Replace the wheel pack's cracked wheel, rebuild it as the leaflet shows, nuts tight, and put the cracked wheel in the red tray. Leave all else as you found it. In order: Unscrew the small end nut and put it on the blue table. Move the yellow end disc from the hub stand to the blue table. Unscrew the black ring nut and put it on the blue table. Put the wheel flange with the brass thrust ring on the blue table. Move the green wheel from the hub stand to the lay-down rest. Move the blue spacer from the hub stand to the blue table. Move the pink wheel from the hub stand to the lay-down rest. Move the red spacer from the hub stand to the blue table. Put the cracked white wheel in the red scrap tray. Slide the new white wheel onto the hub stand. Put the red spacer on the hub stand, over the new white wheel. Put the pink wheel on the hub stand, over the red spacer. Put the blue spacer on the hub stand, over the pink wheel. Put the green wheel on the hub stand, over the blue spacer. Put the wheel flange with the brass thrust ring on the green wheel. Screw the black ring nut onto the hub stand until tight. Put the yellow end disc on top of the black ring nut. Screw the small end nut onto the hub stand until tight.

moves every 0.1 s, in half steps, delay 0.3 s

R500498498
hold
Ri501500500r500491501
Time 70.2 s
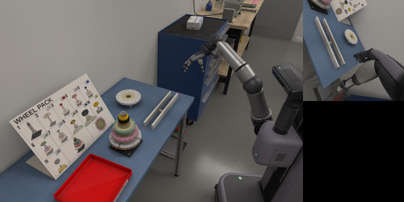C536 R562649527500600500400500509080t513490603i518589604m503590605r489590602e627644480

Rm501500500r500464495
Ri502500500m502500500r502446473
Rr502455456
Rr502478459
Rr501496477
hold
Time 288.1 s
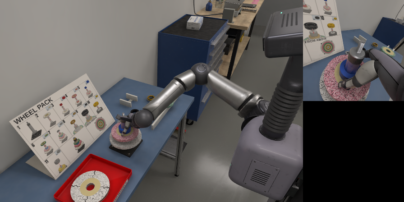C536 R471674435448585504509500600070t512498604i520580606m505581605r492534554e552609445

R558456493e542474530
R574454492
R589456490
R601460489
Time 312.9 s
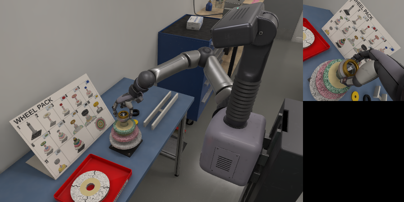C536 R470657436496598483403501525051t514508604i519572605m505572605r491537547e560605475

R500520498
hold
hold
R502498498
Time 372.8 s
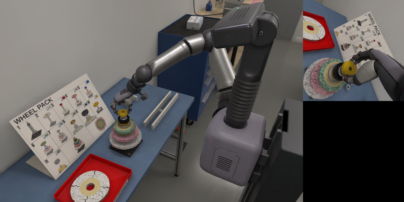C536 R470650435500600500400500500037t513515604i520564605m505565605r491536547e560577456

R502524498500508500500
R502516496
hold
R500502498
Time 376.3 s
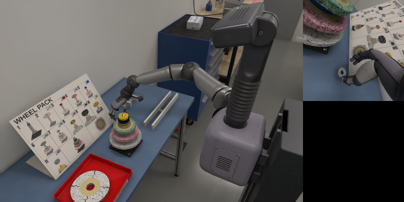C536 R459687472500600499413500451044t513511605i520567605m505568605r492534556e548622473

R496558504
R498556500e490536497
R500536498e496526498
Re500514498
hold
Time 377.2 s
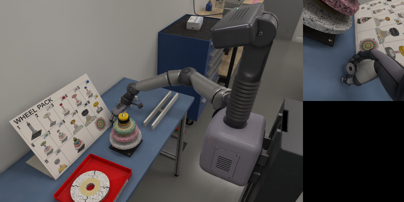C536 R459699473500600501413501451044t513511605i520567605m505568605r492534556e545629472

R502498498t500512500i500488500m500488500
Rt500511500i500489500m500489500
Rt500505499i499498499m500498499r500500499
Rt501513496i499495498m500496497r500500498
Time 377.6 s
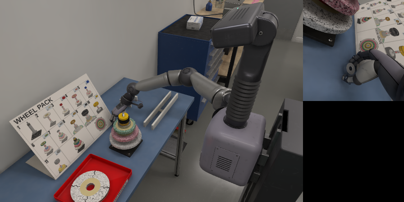C536 R459699473500600501413501451026t513519605i520558606m505559606r492534556e545629473

Rt502522492i498491497m500492496
Rt502522492i498489497m500491496r500500498
Rt502519494i498488497m500490497r500500498
Rt501515496i499489497m499491497r500500498
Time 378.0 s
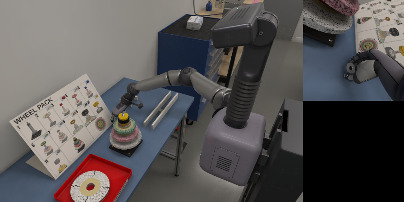C536 R459699473500600501413501451023t513522604i520558605m505558605r492534554e546629473

R500498498r500500498
Rr500500498
R500494498m500493498r500500498
R502468496
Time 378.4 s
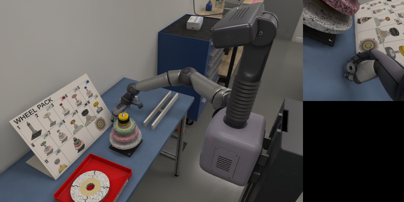C536 R459699473500600501413501451023t512522604i520557605m505557605r492534552e546629473

R503438494500498500500t502517495i499491498r500501498
R508406481500486500500
R512388462500470500500
R518378442500454500500t502517495i498490497m500492497r500501498
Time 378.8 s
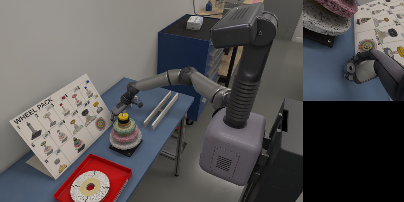C536 R459694473500600501413501451023t512522604i520557605m505557605r492534550e546626473

R522374429498442500500t502520494i498489497m500491497e506460497
R525372423498436500500t503522492i498487496m500490496e497462492
R525372421500434500500t503523492m500489496e488460485
R525372419500434498500e479458478
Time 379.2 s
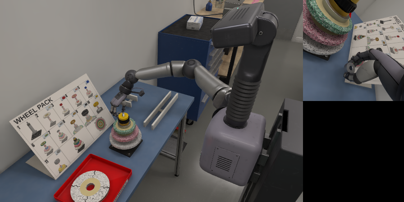C536 R461673464500600501427500431023t512522604i520557605m505557605r492536547e549617473

R525378417500434498500
R527410416498432498500
R525448417498432500500
R522484429498442500500
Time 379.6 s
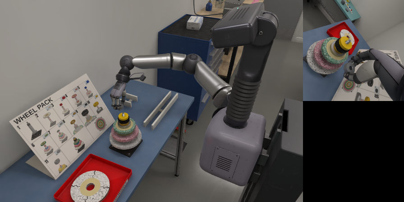C536 R466651450500600501461500408022t513522604i520557605m506557605r492536547e546609470

R518502444500454498500
R512506464500472498500
hold
hold
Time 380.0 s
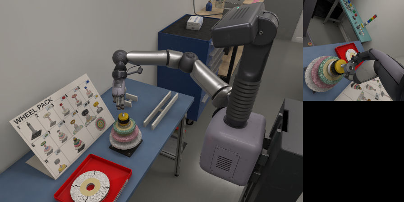C536 R470645438499600500497500400022t513522604i520557605m506557605r492536547e541607466

hold
hold
R498506498
R498514498
R498516498500494500500
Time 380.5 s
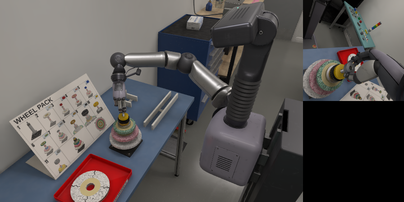C536 R471646436500600500503500400022t513522604i520557605m506557605r492536547e540607465

R500510498500488500500
R500504496500480500500
R500502496500474500500
R500504496500470500500
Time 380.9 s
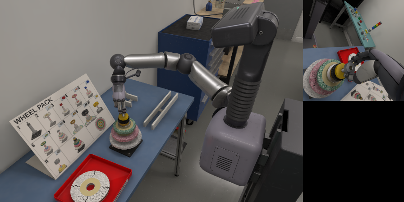C536 R470648436500600499505499400022t513522604i520557605m506557605r492536547e539609465

R500504498500470500500
R502502498502468502500
R502502498502468502500
R502502496500468500500
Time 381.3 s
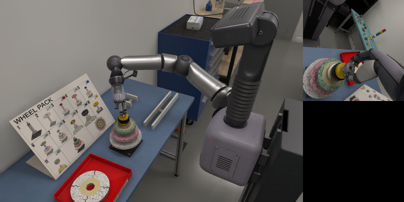C536 R470649436500600499521499402022t513522604i520557605m506557605r492536547e535610462

R502504496500470500500
R500508498500474500500
R502510498502480500500
R502508498
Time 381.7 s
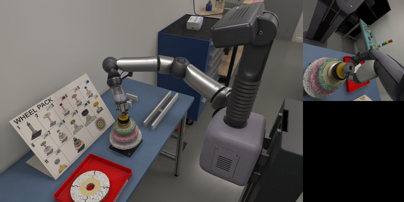C536 R470650436500600499540499408022t513522604i520557605m506557605r492536547e531610459

hold
hold
R502500498500516500500
R502500498500536500500e527504527
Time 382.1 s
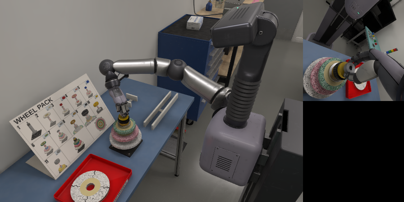C536 R470651435500600500550500413022t513522604i520557605m506557605r492536547e529611457

R504500498500562500500
R504500498500582500500
R504500498500602500500
R504500498500618500500e597480557
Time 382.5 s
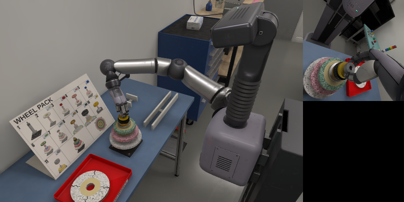C536 R470651435500600500538500407022t512522604i520557605m506557605r492536547e533611461

R504500498500628500500
R502500498500630502500
R502500498500628502500
R502500496498626502500
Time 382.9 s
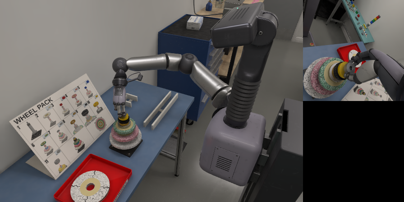C536 R470651436500600501474501403022t512522604i520557605m506557605r492536547e548607470

R502500496498620502500
R502500496498614502500t505523492
R502500496500612500500e493372388
R502500496500612500500
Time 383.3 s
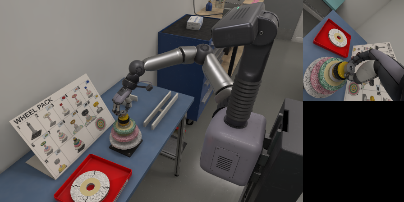C536 R470652436501600501413501451022t512522604i520557605m506557605r492536547e560593468

R502500498502616500500
R502500498502622502500e450432347
R500500498502628502500
R500500498502630502500
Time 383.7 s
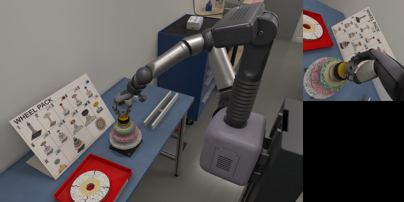C536 R471652435501600500402501519022t511522604i520557605m506557605r492536547e557571446

R500500498502632500500e428512401
R500500498502632500500
R500500498502632500500e421542442
R500500498502632500500e422554465
